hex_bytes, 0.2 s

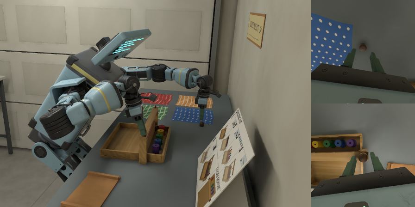R -38 502 1133, 29 96 1, 4 0 -100, 43. L 284 601 1573, 0 100 1, -22 1 -98, 43. Base. Camera 662, 1 32 95, 100 -3 0

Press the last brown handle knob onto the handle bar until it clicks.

8377F47028097E37E49CC8077FE8768008008009BE800800800
